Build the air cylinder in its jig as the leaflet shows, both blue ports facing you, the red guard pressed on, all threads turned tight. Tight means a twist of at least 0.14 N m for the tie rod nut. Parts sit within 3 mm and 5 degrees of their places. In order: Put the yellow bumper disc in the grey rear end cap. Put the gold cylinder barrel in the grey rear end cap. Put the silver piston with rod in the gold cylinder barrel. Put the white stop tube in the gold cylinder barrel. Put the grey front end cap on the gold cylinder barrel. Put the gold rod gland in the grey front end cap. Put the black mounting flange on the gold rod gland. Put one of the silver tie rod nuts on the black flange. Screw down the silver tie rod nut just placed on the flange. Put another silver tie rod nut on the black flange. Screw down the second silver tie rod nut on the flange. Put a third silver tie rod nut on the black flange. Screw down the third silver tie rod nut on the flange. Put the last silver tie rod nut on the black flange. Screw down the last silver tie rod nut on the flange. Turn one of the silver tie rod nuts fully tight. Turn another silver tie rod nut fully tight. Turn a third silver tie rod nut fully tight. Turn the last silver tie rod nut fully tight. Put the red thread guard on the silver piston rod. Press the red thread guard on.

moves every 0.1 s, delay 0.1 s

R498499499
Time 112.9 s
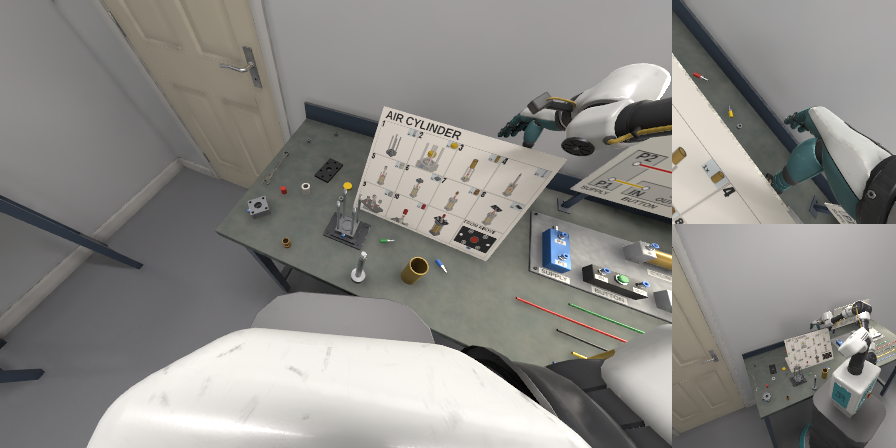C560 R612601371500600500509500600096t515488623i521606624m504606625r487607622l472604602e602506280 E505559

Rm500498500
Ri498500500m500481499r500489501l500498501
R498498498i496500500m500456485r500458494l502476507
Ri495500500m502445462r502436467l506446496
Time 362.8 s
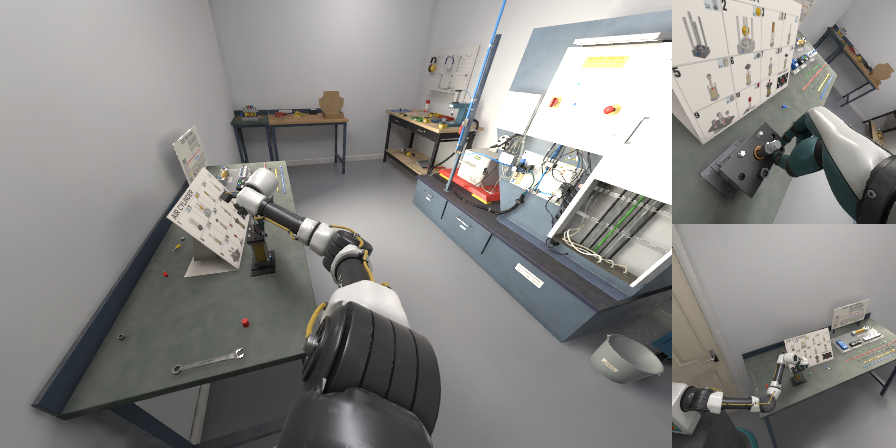C535 R432614422499600500453500588002t516534624i517557625m507545563r490543556l478542551e506588352 E426535

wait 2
Rt501511497m500500501
Rt500500499i500500499m500500502r500499501l500500501
Rt500495500i500505500m500500503r500499502l500499502
Rt497496500i503504500r500499503
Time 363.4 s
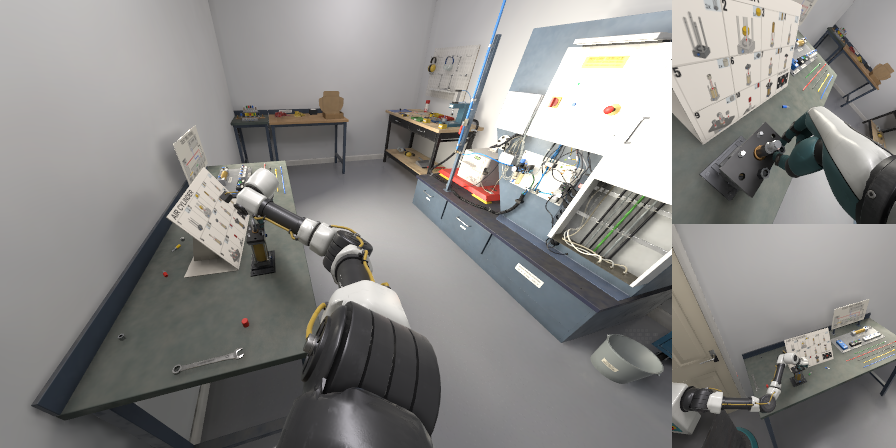C535 R432614422499600500453500588004t516533624i517559625m507545565r490542557l478541552e506588352 E426535

Rt493499500i507501500m500500502l501499502
Rt490503500i510497500m500500502r500500502l501500502
Rt490505500i509495500
Rt496506500i504494500m500500502r500500501
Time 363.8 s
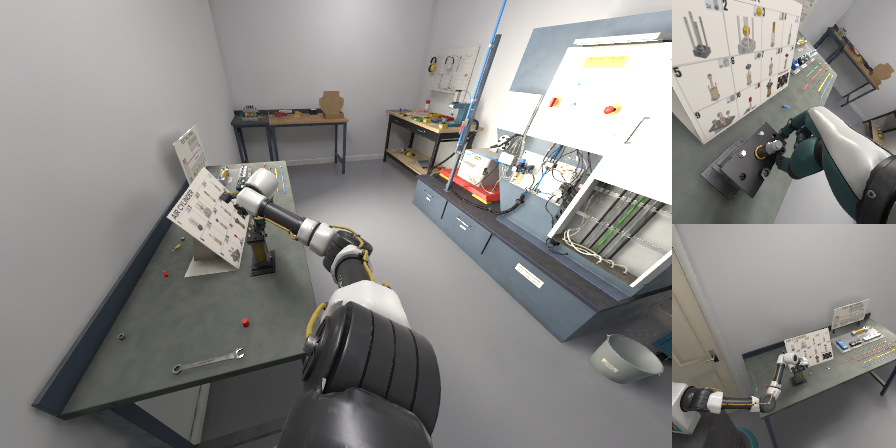C535 R432615422499600500453500588003t506533624i527559626m507545567r490542560l478541555e506588352 E426535

Rt504509499i498491498r500500501l500500501
Rt509512498i494488496
Rt512509499r500500501
Ri496493498
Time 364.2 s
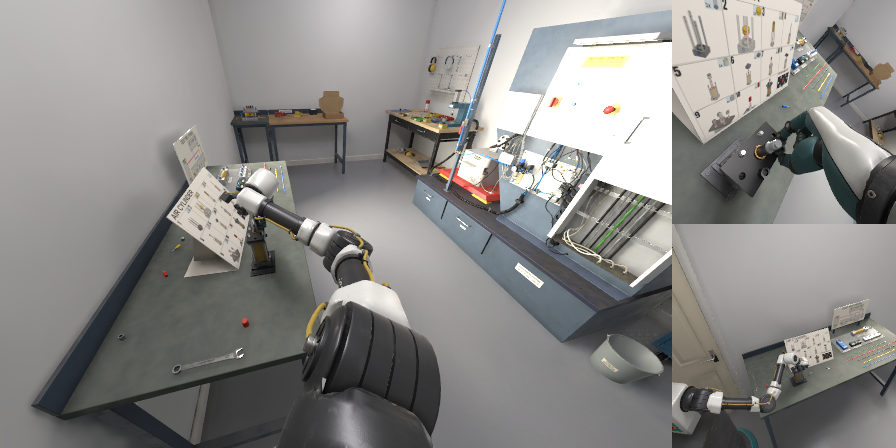C535 R432615422499600500453500588000t507537624i525552625m507545569r490542561l478541555e506588352 E426535

Rt510508498m500500501l501500501
Rt510510497i496492497
Rt510511496i496491496
Ri496490495
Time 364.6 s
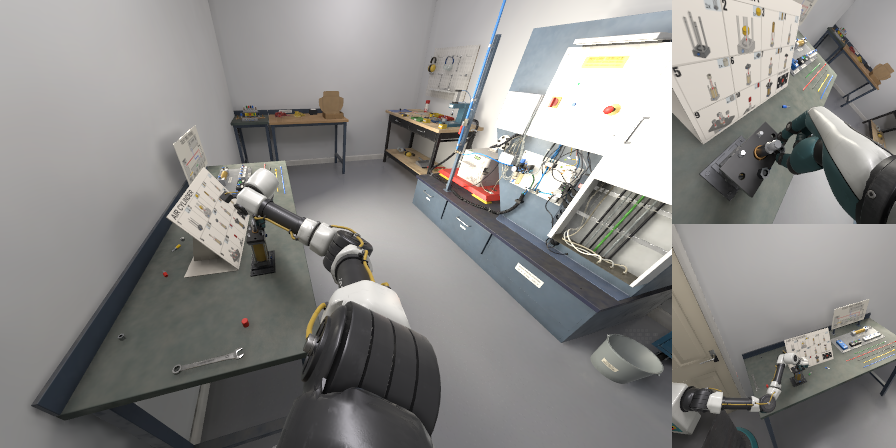C535 R432614422499600500453499588000t510535625i523554626m507545569r490542561l479540556e506588352 E426535

Rt509513495i496489495
hold
Rt508514495r500500501
Rt504501499i498501500
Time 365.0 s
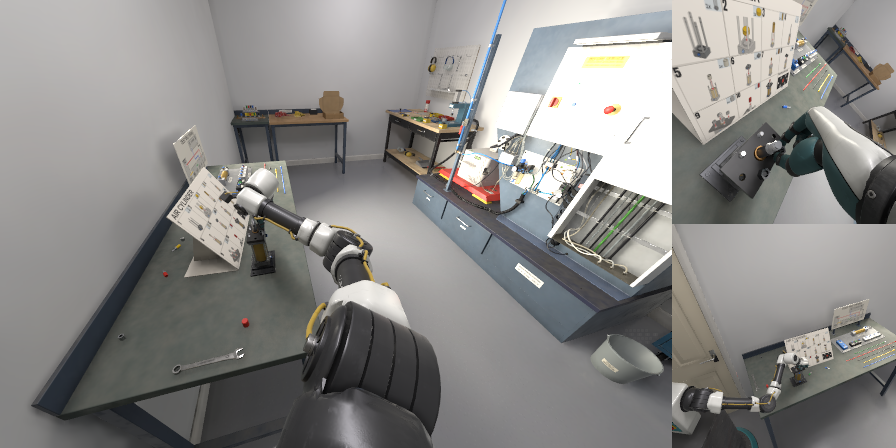C535 R432615422499600500453499588001t515534624i517557626m507545569r490542561l479540556e506588352 E426535

Rt504498499i499503500
Rt503496500i499505500
Rt500497500
Rt494498500i505502500
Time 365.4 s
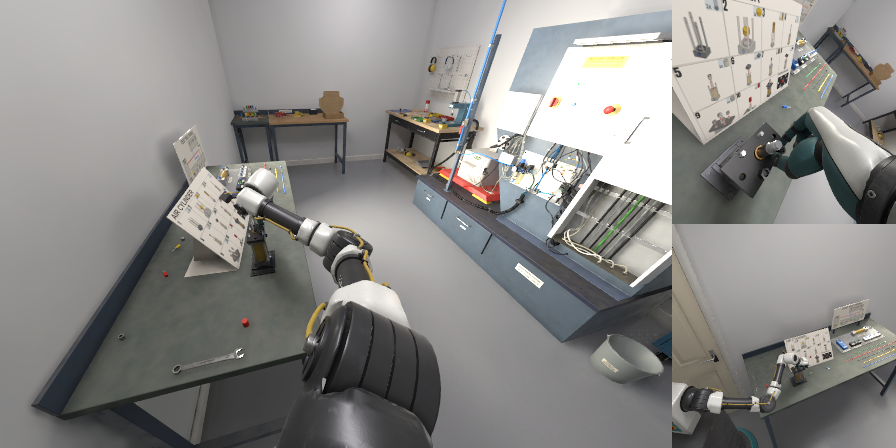C535 R432615422499600500453499588007t519531624i516561626m507545570r490542562l479540556e506588352 E426535

Rt489502500i510498500
Rt487505500i511495500
Rt492506500i507494500
Rt500508499i501492498
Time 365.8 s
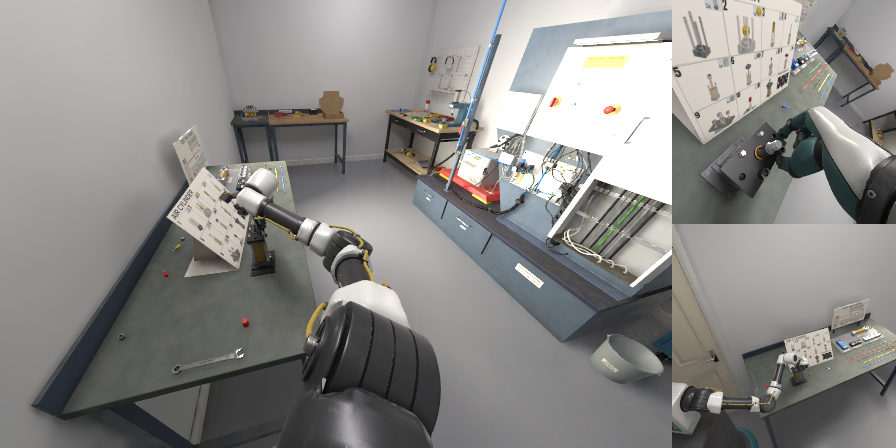C535 R432615422499600500453500588003t507533624i526559626m507545570r490542562l479540556e506588352 E426535

Rt507511498i496489497
Rt510513498i494487496
Rt511508499i496492498
Ri496493497
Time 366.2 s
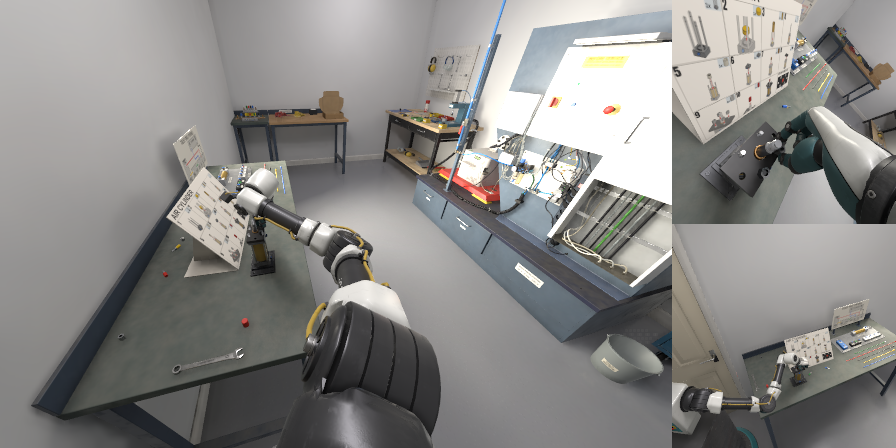C535 R432614422499600500453499588000t507537624i525552625m507545570r490542562l479540556e506588352 E426535

Rt511509497
Ri496492496
Rt510511496i496491496
Rt510512496
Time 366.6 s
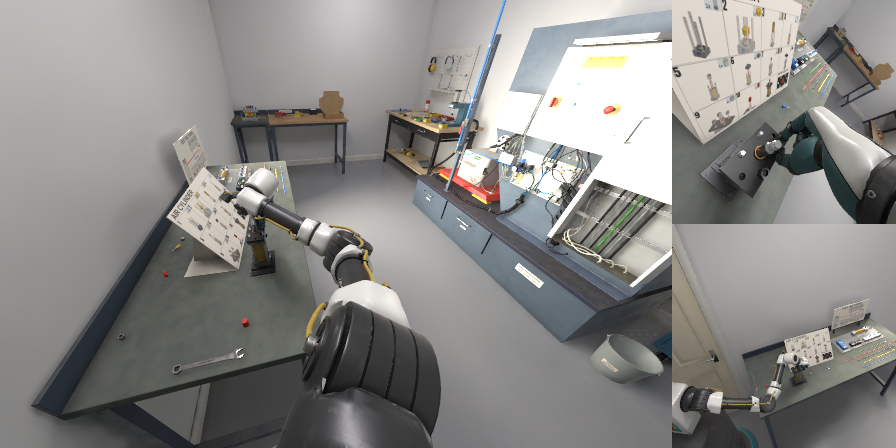C535 R432615422499600500453499588000t510535625i522555626m507545570r490542562l479540556e506588352 E426535

Ri497489495
Rt509514495
hold
Rt504499499i498501500
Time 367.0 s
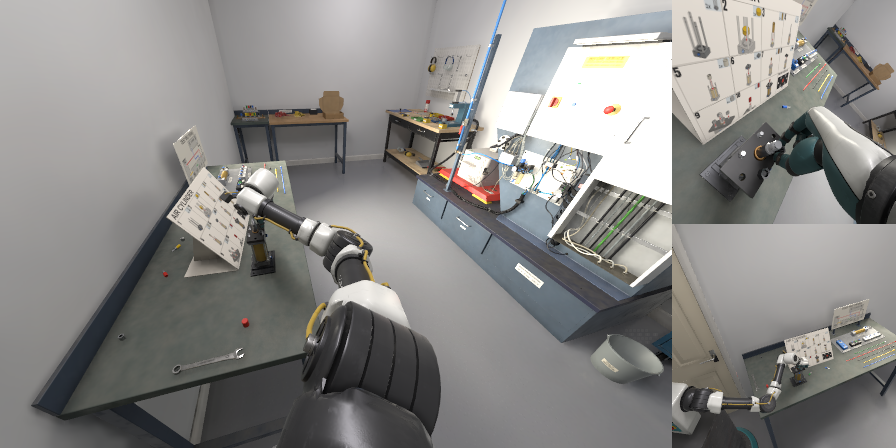C535 R432615422499600500453499588001t515534625i518557626m507545570r490542562l479540556e506588352 E426535

Rt503496499i498504500
Ri498504500
Rt497497500i502503500
Rt491500500i508500500
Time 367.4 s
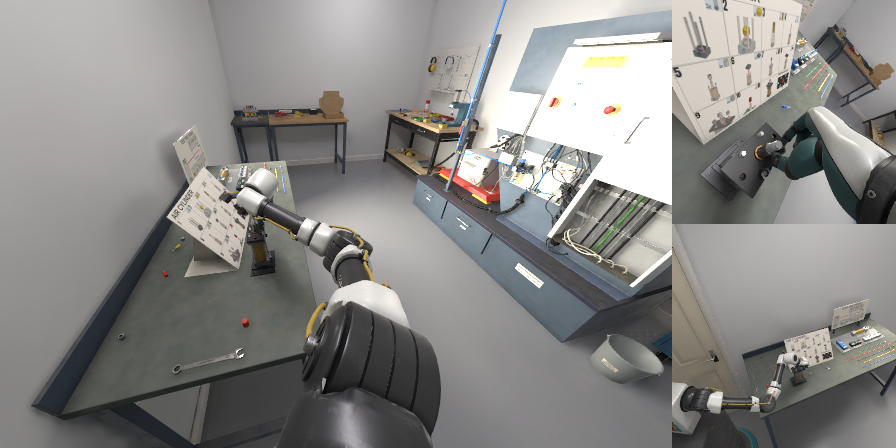C535 R432615422499600500453500588007t518531624i515561626m507545570r490542562l479540556e506588352 E426535

Rt487504500i511497500
Rt489506500i510495500
Rt497507500i504493499
Rt505510499i498490497
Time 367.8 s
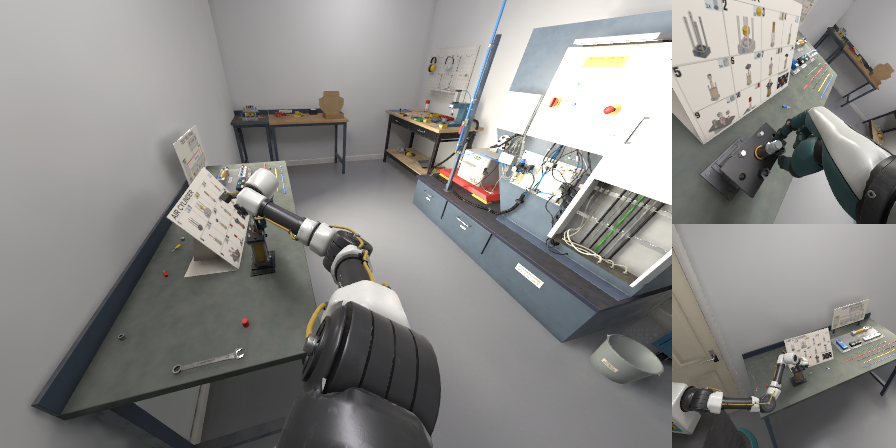C535 R432615422499600500453500588000t505535624i528557626m507545570r490542562l479540556e506588352 E426535

Rt510512498i494487496
Rt511509499i495491498
Ri496493498
Rt510508498i496493497
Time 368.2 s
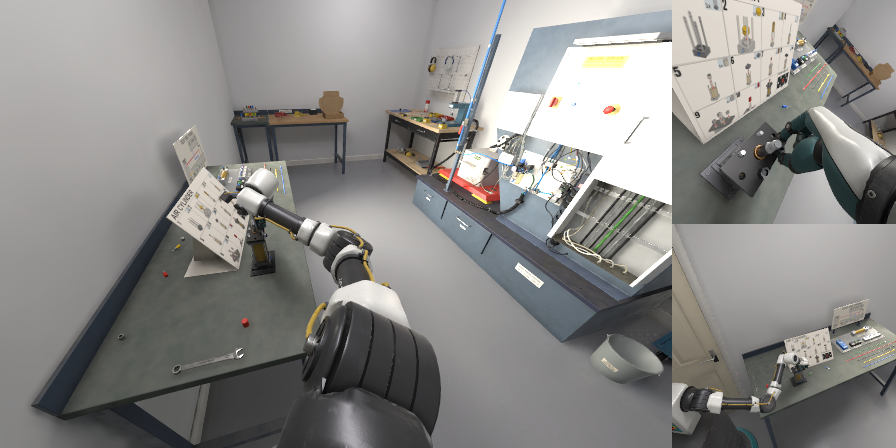C535 R432614422499600500453499588000t508537624i525553626m507545570r490542562l479540556e506588352 E426535

Rt510510497i496492496
Rt511511496i496491495
Ri496490495
Rt510513495
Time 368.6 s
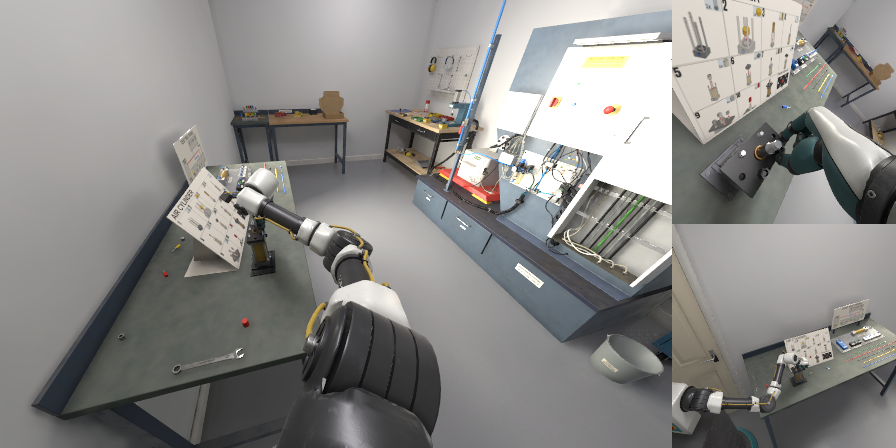C535 R432614422499600500453499588000t511535625i521555626m507545570r490542562l479540556e506588352 E426535

Ri498488496
hold
Rt504500500i498501500
Rt503497500i498503500
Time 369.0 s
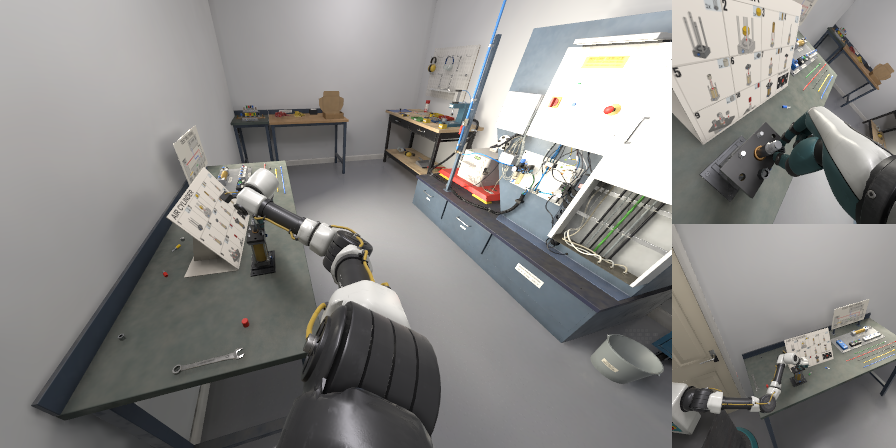C535 R432614422499600500453499588002t516534624i517558626m507545570r490542562l479540556e506588352 E426535

Rt503496500i499504500
Rt499497499i501503499
Rt493499499i506501499
Rt488502500i510498500
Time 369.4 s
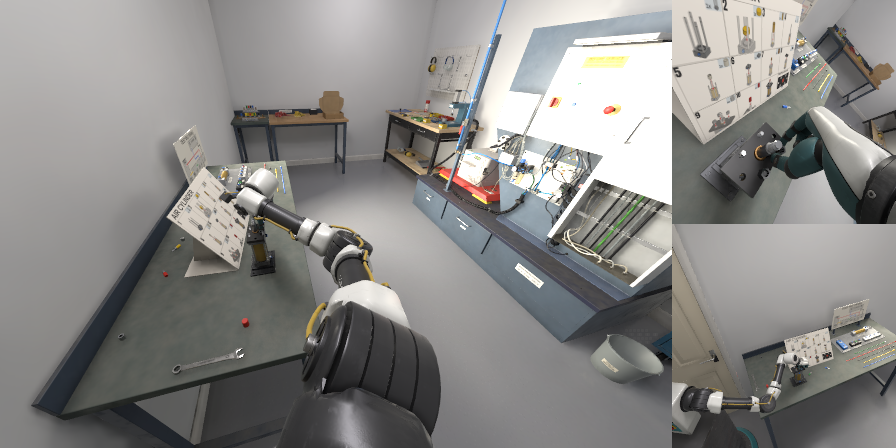C535 R432615422499600500453500588007t517531624i516561625m507545570r490542562l479540556e506588352 E426535

Rt488505500i511496500
Rt493507500i506494500
Rt502509499i500491498
Rt508511498i495488497
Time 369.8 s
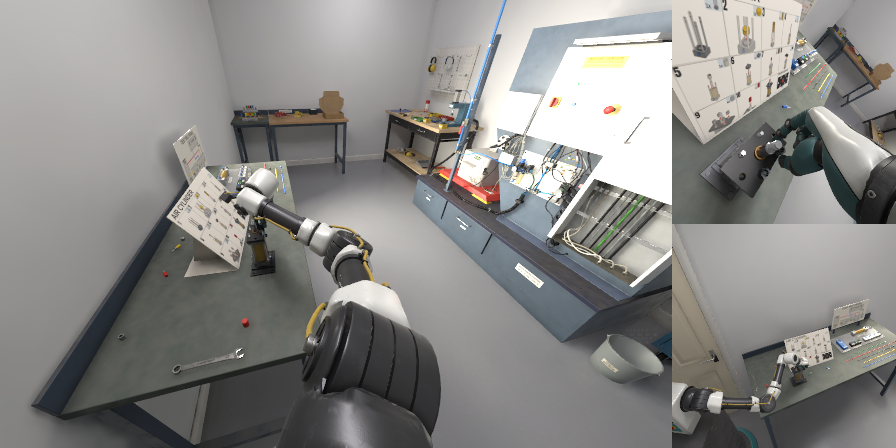C535 R432615422499600500453500588000t505536624i528556626m507545570r490542562l479540556e506588352 E426535

Rt510512498i494488496
Rt511508499i496493498
Rt511508498i496493497
hold
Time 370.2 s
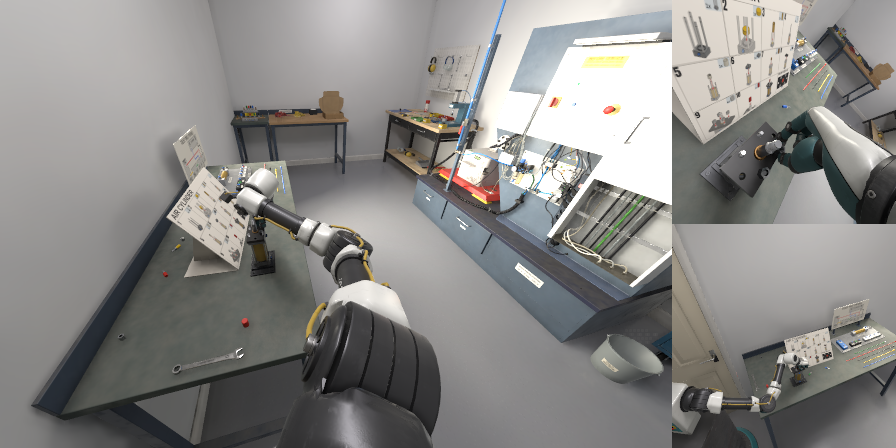C535 R432614422499600500453499588000t508537624i524553625m507545570r490542562l479540556e506588352 E426535

Rt511510497i496491496
Rt510511496i496490496
Rt510512495i496490495
hold
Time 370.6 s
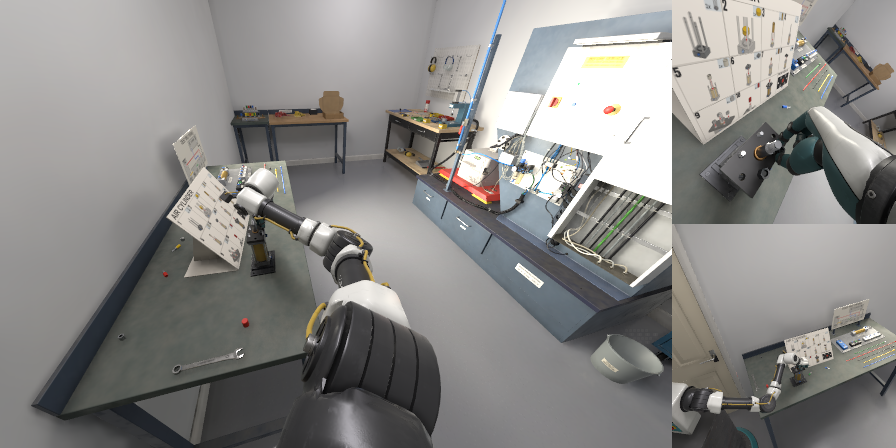C535 R432615422499600500453499588001t512534624i519556626m507545570r490542562l479540556e506588352 E426535

Rt509514495i499488495
hold
Rt504499500i498502500
Rt503496500i498505500
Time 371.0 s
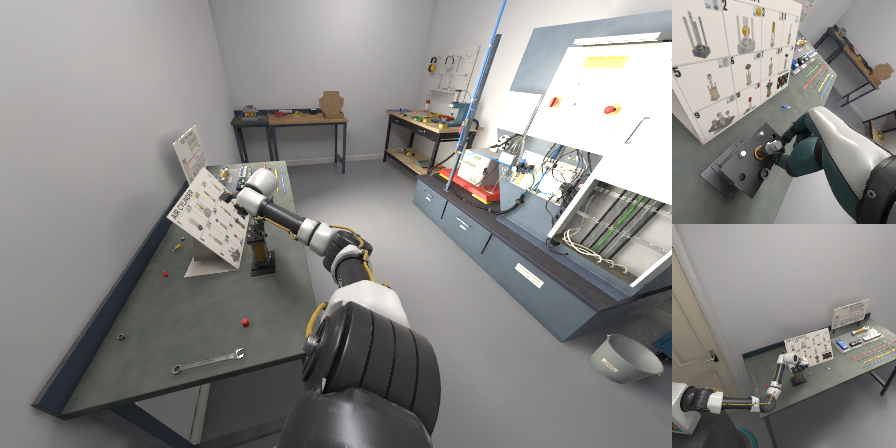C535 R432615422499600500453499588002t517534624i516558626m507545570r490542562l479540556e506588352 E426535

Rt501496500
Rt496497500i504503500
Rt490501500i509499500
Rt487504500i512496500
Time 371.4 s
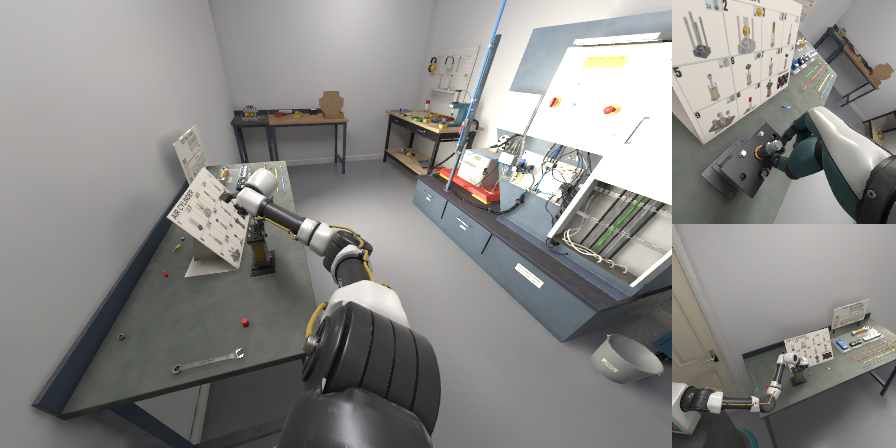C535 R432615422499600500453500588008t514530624i520562626m507545570r490542562l479540556e506588352 E426535

Rt490506500i508494500
Rt498508499i502492499
Rt506511498i496489497
Rt510512498i494487496
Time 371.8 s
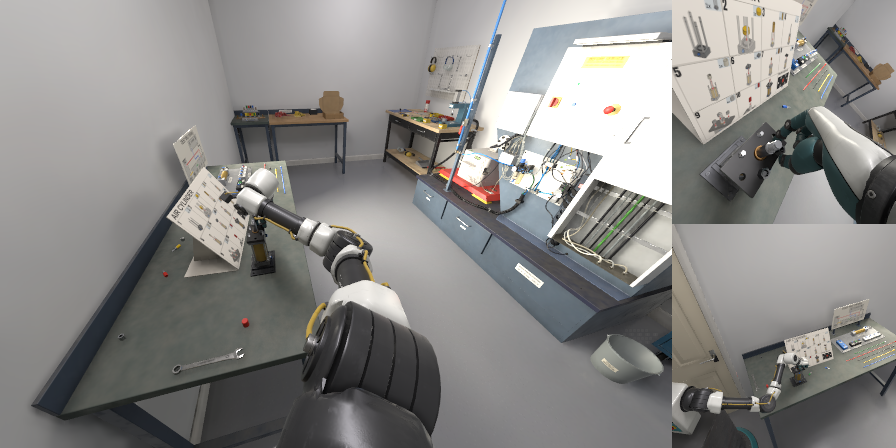C535 R432615422499600500453500588000t506536624i527554625m507545570r490542562l479540556e506588352 E426535

Rt511508499i496492498
Ri496493497
Rt510509498
Rt510510497i496492496
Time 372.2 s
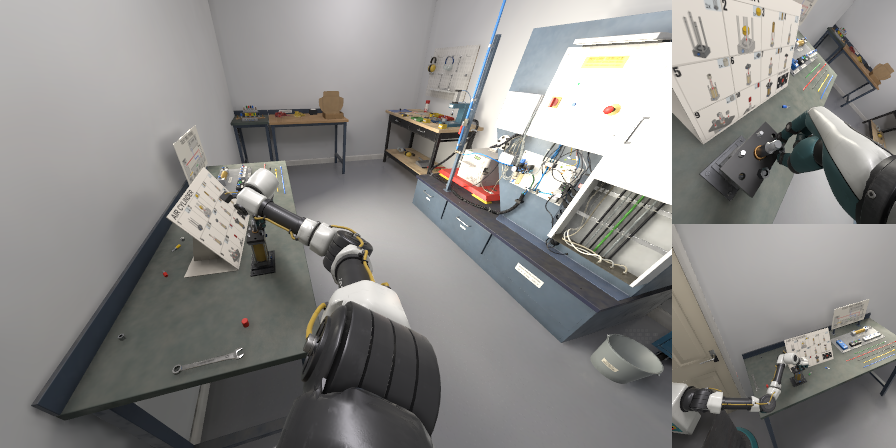C535 R432614422499600500453499588000t509536625i523554626m507545570r490542562l479540556e506588352 E426535

Rt510511496i496491496
Rt510512495
Rt510513495i497489495
hold
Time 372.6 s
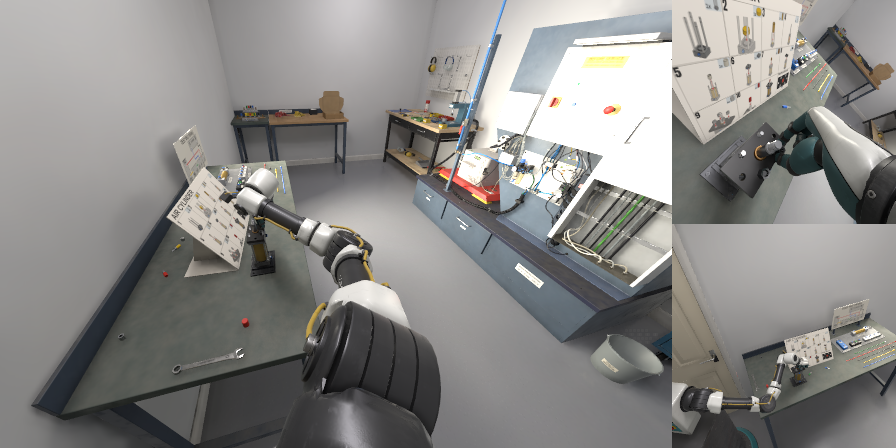C535 R432615422499600500453499588001t512535624i520556626m507545570r490542562l479540556e506588352 E426535

hold
Rt504500500i498501500
Rt504497499i499504500
Rt503496499i499504500
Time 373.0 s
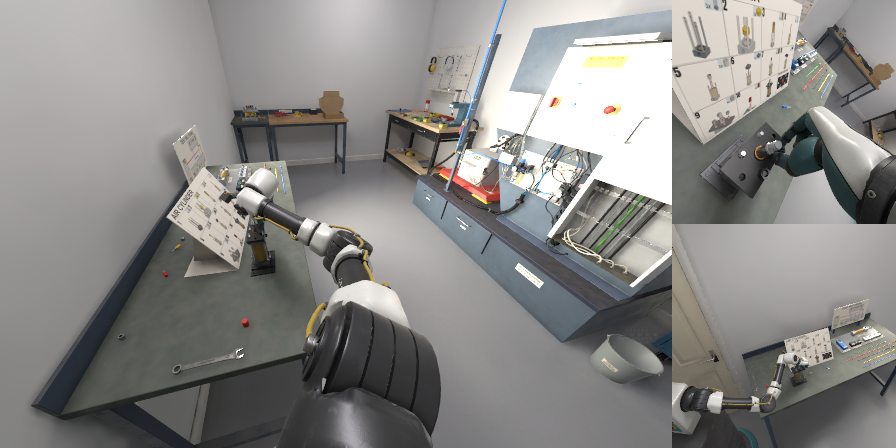C535 R432615422499600500453499588003t517533625i516558626m507545570r490542562l479540556e506588352 E426535

Rt498497500i501503500
Rt492499500i507501500
Rt488503500i511497500
Rt488506500i511495500
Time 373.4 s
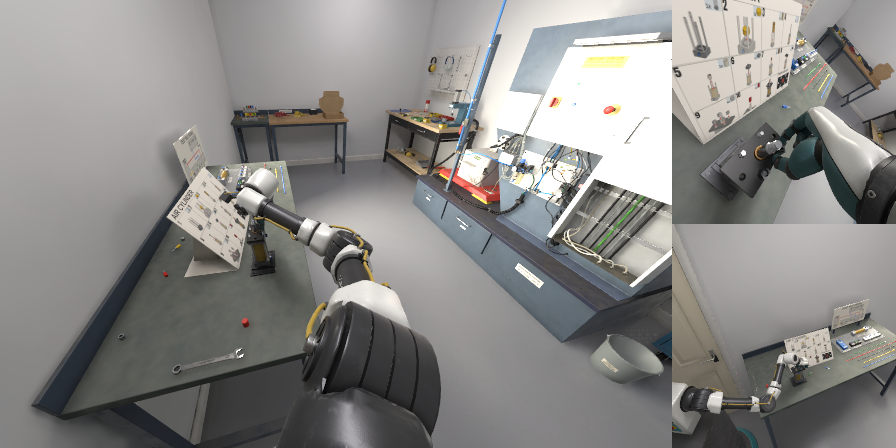C535 R432615422499600500453500588007t511531624i522561626m507545570r490542562l479540556e506588352 E426535

Rt495507500i505493499
Rt503509499i498491498
Rt509512498i494488496
Rt511509498
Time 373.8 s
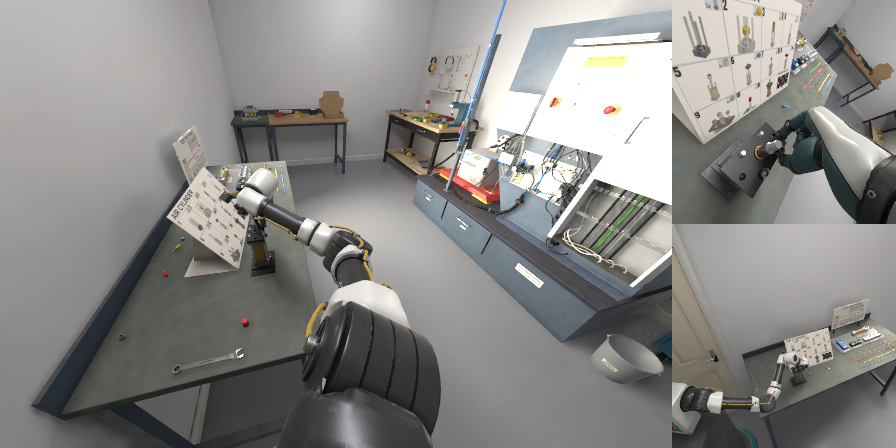C535 R432615422499600500453500588000t506537624i526553625m507545570r490542562l479540556e506588352 E426535

Ri496493498
Rt510508498
Rt510509497i496492496
Rt510510497i496491496
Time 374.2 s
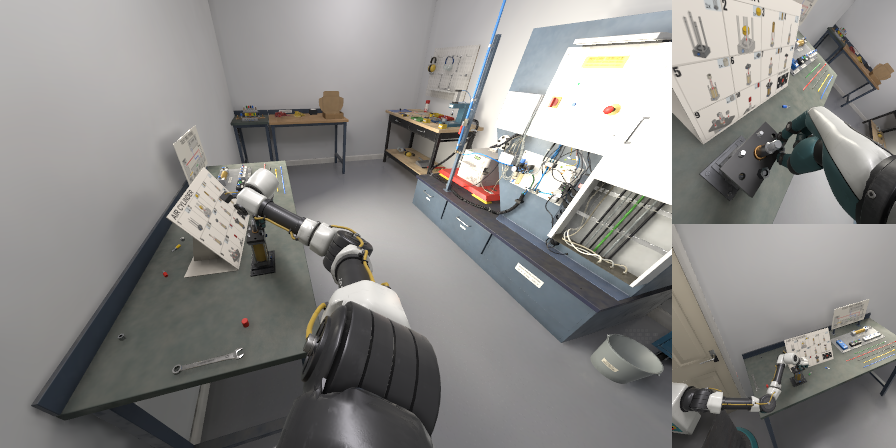C535 R432614422499600500453499588000t509536624i524554626m507545570r490542562l479540556e506588352 E426535

Rt510511496i496490495
Rt510512496i497489496
Rt509513495i498489495
Rt508514495
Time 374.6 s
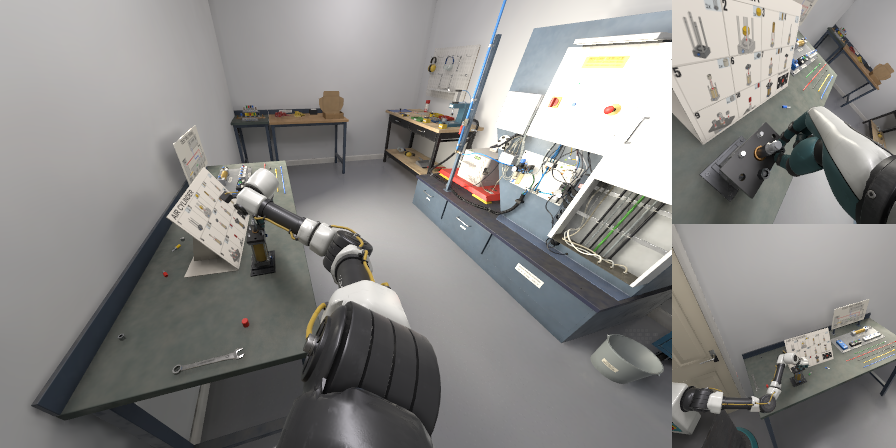C535 R432615422499600500453499588001t513534624i519556626m507545570r490542562l479540556e506588352 E426535

Rt504501500i497501500
Rt503498500i498503500
Rt503496500i499504500
Rt500496499
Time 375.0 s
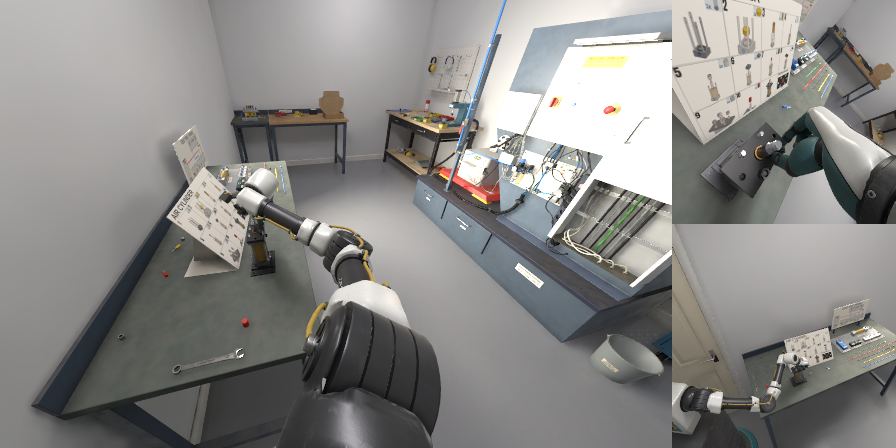C535 R432615422499600500453499588005t518532624i516560626m507545570r490542562l479540556e506588352 E426535

R501499499t495498500i505502500
Rt489502500i510499500
Rt487505500i511496500
Rt491507500i507494500
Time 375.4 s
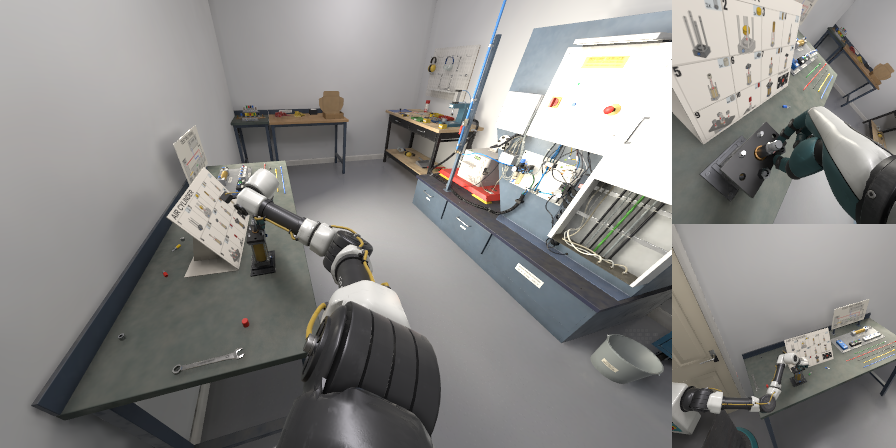C535 R432615422499600500453500588005t508532624i525560626m507545570r490542562l479540556e506588352 E426535

Rt500508499i501492499
Rt507511498i495488497
Rt510512498i494487496
Rt511508499i496492498
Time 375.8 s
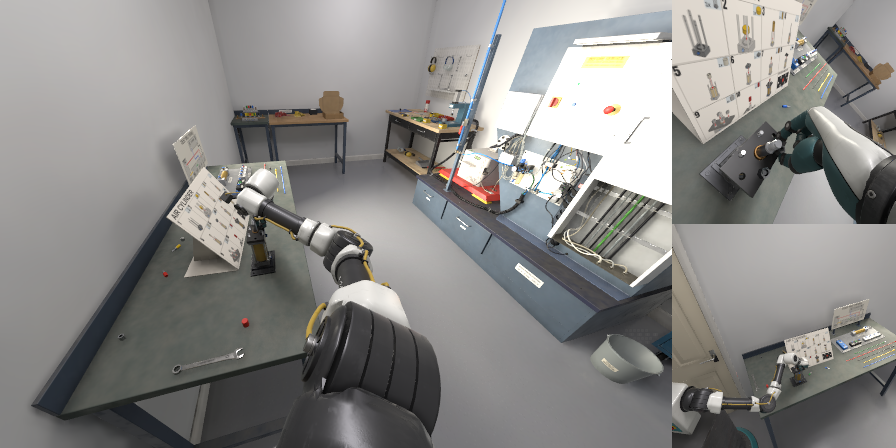C535 R432615422499600500453500588000t507538624i525553625m507545570r490542562l479540556e506588352 E426535

Ri497493497
Rt511508497i496492496
Rt511509496
Rt511511496i496490495
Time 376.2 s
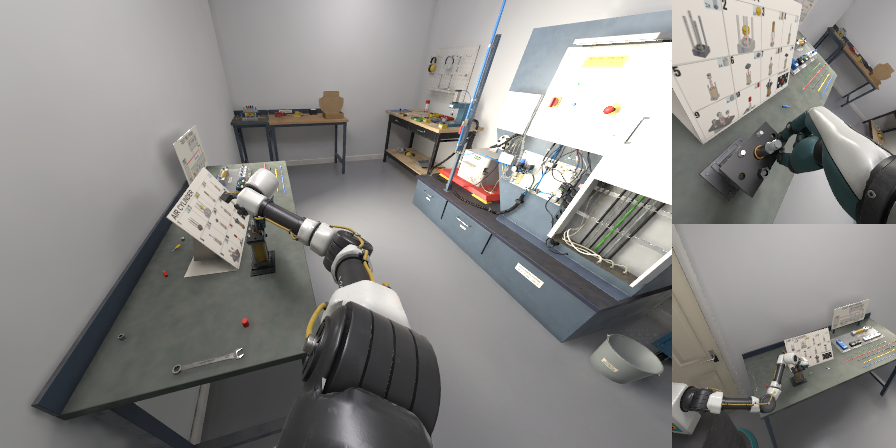C535 R432615422499600500453499588000t510536624i522555626m507545570r490542562l479540556e506588352 E426535

Rt510512496i497489495
Ri497489495
hold
R500498498t508514495
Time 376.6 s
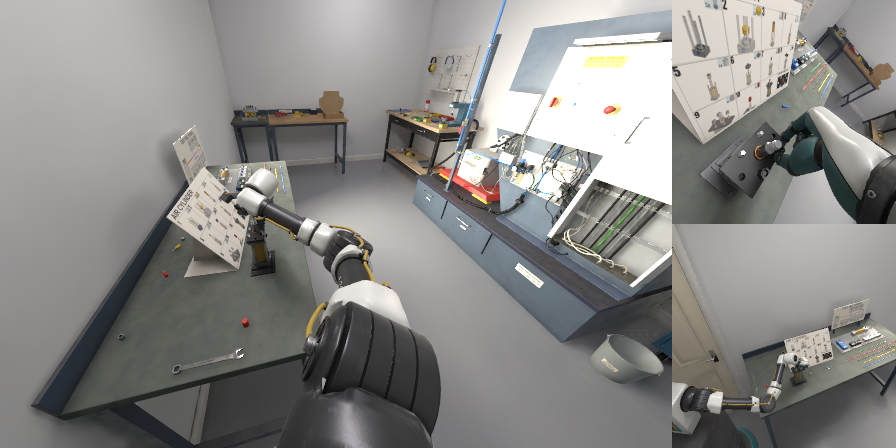C535 R432615422499600500453499588001t514534625i518557626m507545570r490542562l479540556e506588352 E426535

Rt504499499i498501500
Rt504496499i498504500
Rt502496500i498504500
Rt497497500i502503500
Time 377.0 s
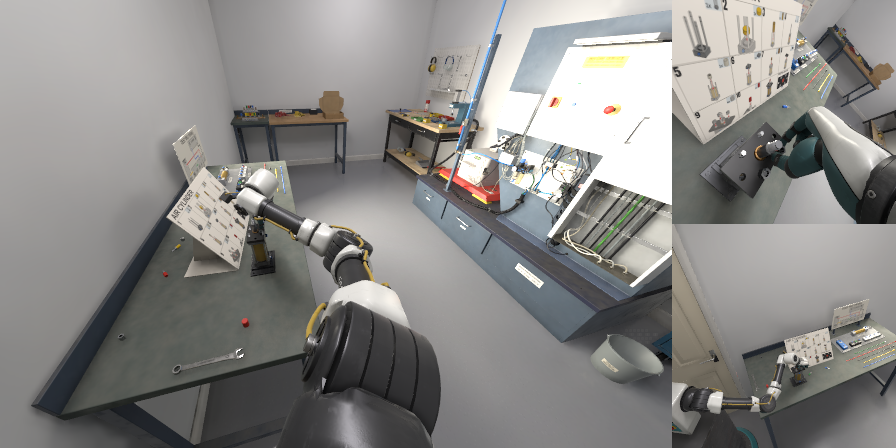C535 R432615422499600500453499588006t518531624i516560626m507545570r490542562l479540556e506588352 E426535

Rt491500500i508500500
Rt487504500i511497500
Rt489505500i510495500
Rt497507500i504493499
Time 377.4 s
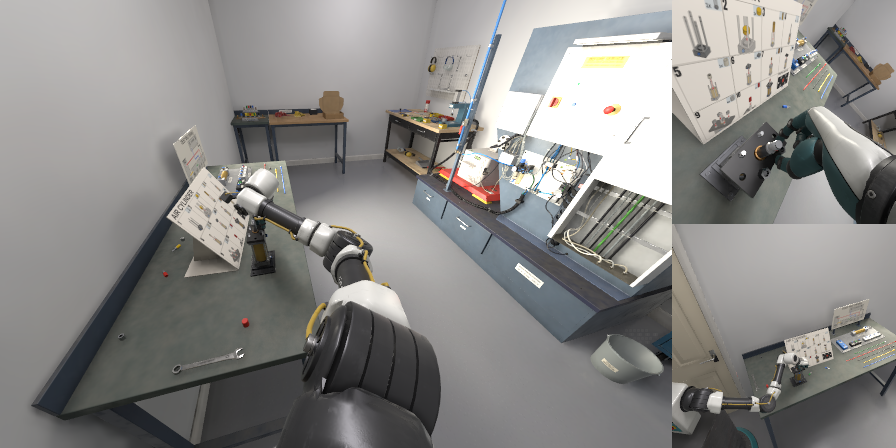C535 R432615422499600500453500588005t508532624i525560626m507545570r490542562l479540556e506588352 E426535

Rt505510499i498490498
Rt509512498i494487496
Rt511509498i495491497
hold
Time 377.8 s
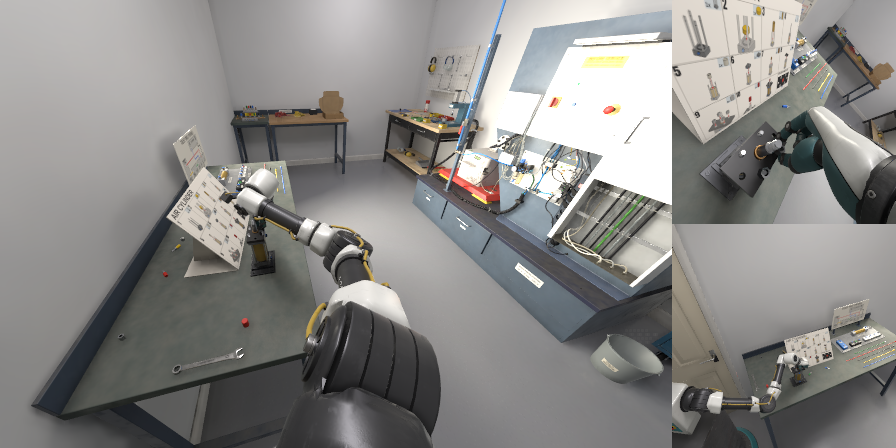C535 R432615422499600500453500588000t507537624i525552625m507545570r490542562l479540556e506588352 E426535

Rt510508498i496493497
Rt510510497i496492496
Ri496491496
Rt510512496i496490496
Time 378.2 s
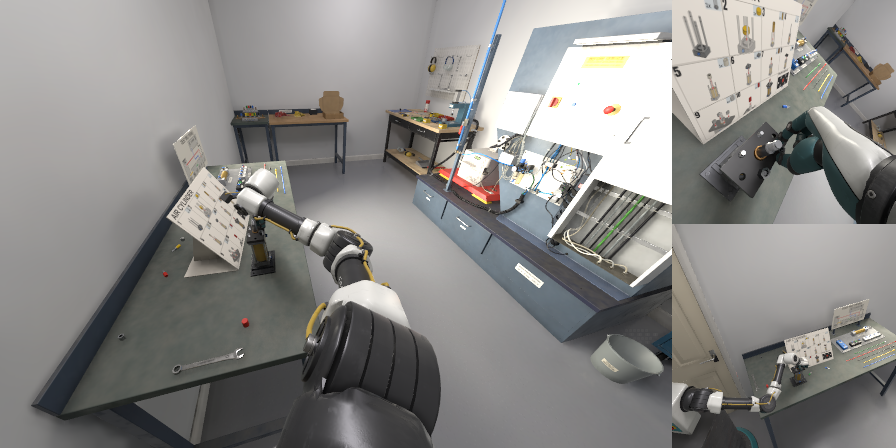C535 R432615422499600500453499588000t510535625i522555626m507545570r490542562l479540556e506588352 E426535

hold
Rt509513495
Rt508514495
Rt505500499i498501499
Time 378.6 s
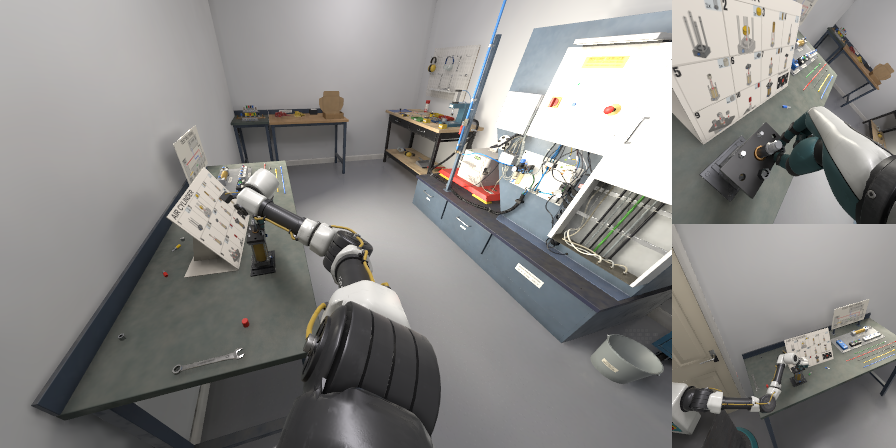C535 R432615422499600500453499588001t515534624i518557626m507545570r490542562l479540556e506588352 E426535

Rt504497500i497504500
Rt503496500i498505500
Rt499497500i500503500
Rt493499500i506501500
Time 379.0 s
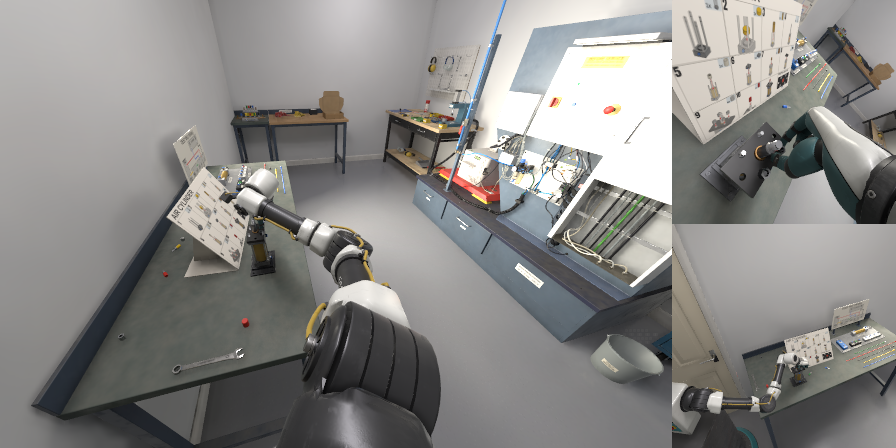C535 R432615422499600500453499588007t518531624i516561626m507545570r490542562l479540556e506588352 E426535

Rt488503500i510498500
Rt488505500i511495500
Rt493507499i506494499
Rt502509499i500491498
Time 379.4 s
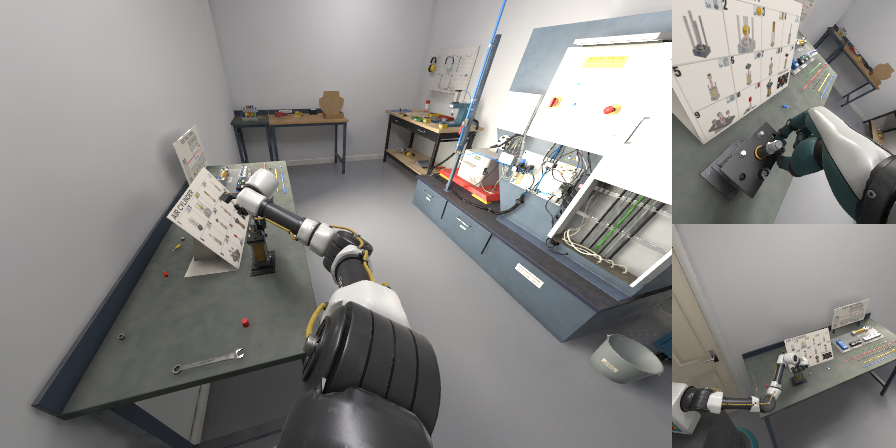C535 R432615422499600500453500588003t506533624i527558626m507545570r490542562l479540556e506588352 E426535

Rt508511498i495488497
Rt510512498i494488497
Rt511508499i496493498
Rt511508498
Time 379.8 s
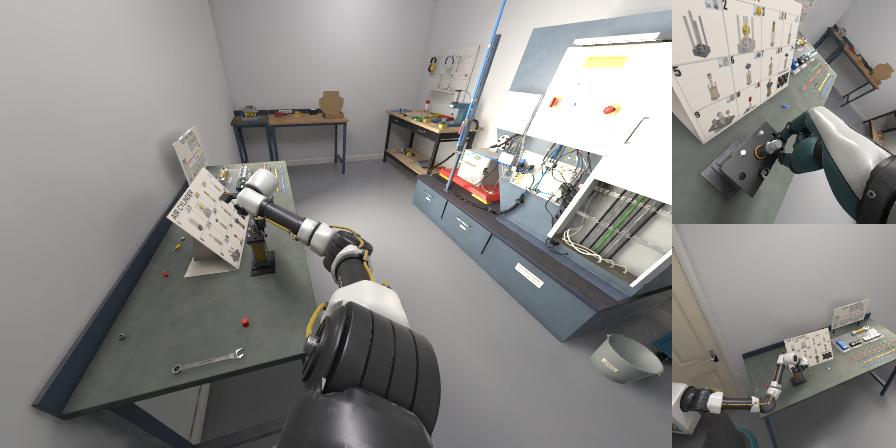C535 R432615422499600500453499588000t507538624i524553626m507545570r490542562l479540556e506588352 E426535

Rt511509497i497492496
Ri496491495
Rt510511496i496490495
Ri496490495
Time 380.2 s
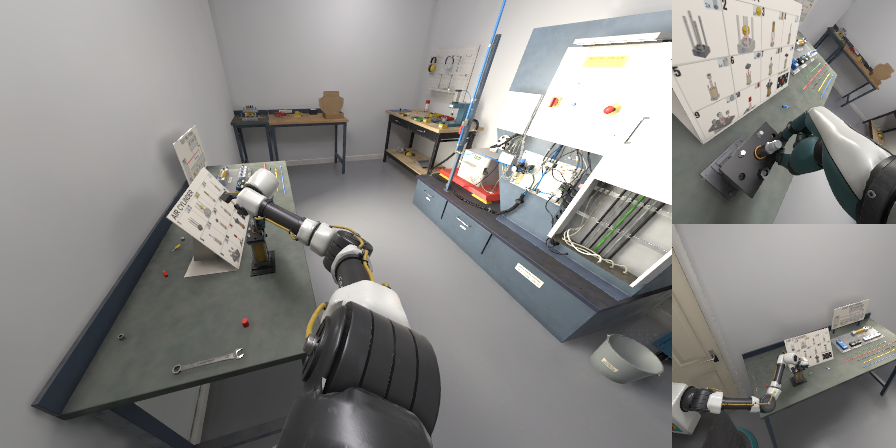C535 R432615422499600500453499588000t511535625i522555626m507545570r490542562l479540556e506588352 E426535

Rt509513495
hold
Ri500487496
Rt504499500i498502500
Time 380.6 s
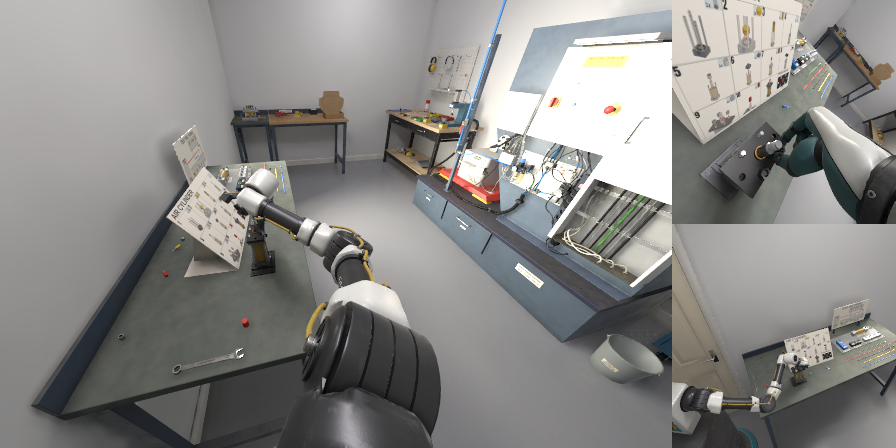C535 R432615422499600500453500588001t515534624i517557626m507545570r490542562l479540556e506588352 E426535

Rt504496500i498505500
Rt502496500
Rt496497500i504502500
Rt490500500i509499500
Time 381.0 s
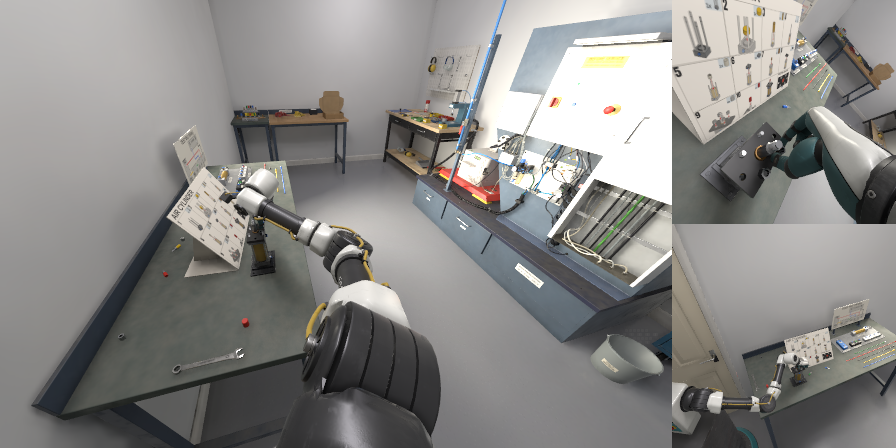C535 R432615422499600500453499588007t518531624i516561626m507545570r490542562l479540556e506588352 E426535

Rt487504500i511496500
Rt490506500i508494500
Rt498508499i502493499
Rt506511498i496489497
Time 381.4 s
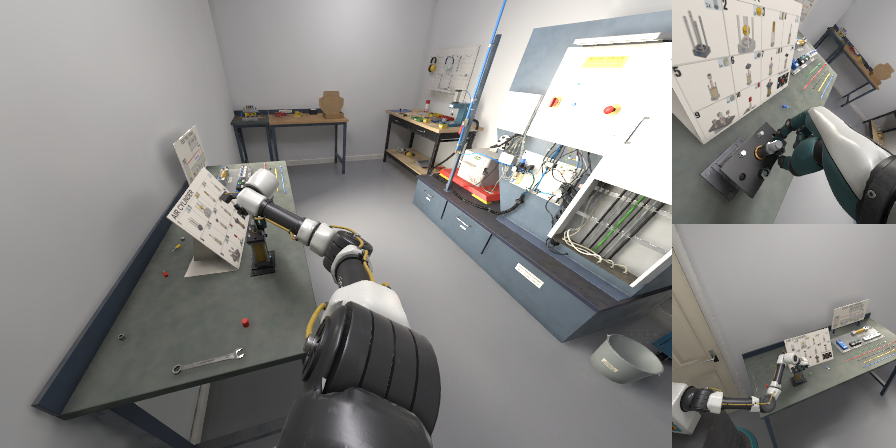C535 R432615422499600500453500588000t505536624i527556626m507545570r490542562l479540556e506588352 E426535

Rt510512498i494487496
Rt511508499i496492498
hold
Rt511509498i497492497
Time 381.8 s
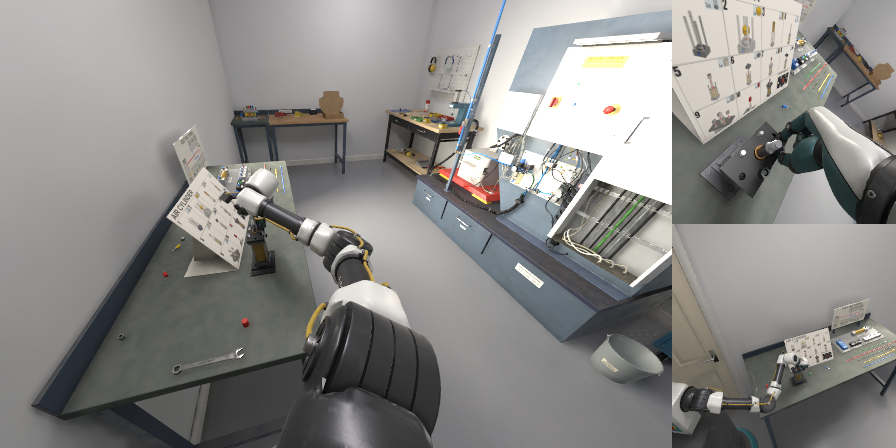C535 R432615422499600500453499588000t508537625i524553626m507545570r490542562l479540556e506588352 E426535

Rt510510497i496491496
Rt510511496i495491495
Rt510511496
Rt510512495i497489495
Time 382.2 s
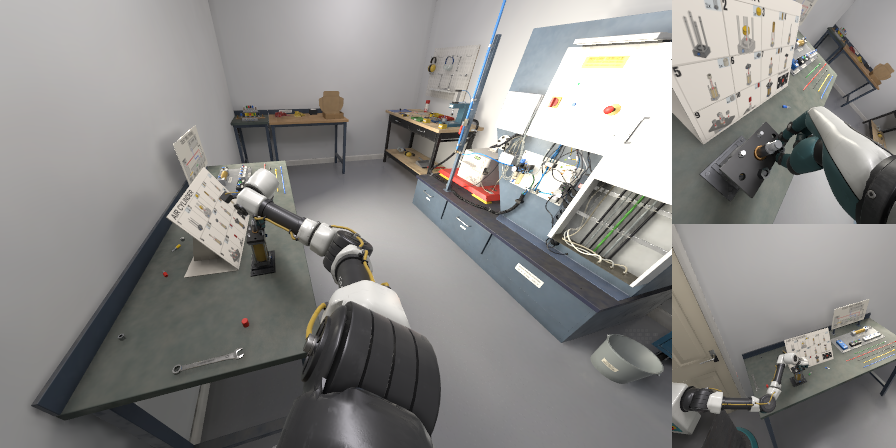C535 R432615422499600500453499588000t511535625i521556626m507545570r490542562l479540556e506588352 E426535

Rt509513495i498488495
Rt508514495
Rt504500500i498501500
Rt503497500i499504500
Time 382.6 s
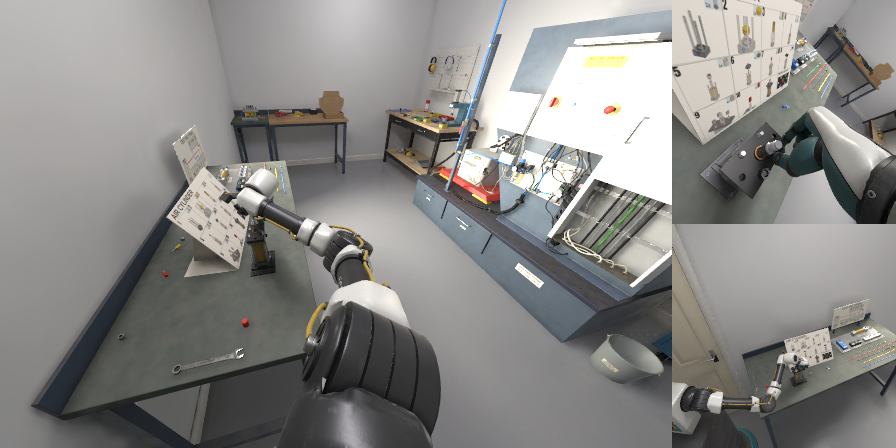C535 R432615422499600500453499588002t516534624i516557626m507545570r490542562l479540556e506588352 E426535

Rt502496500i499505500
Rt498497500i502503500
Rt492499500i507501500
Rt488503500i511497500
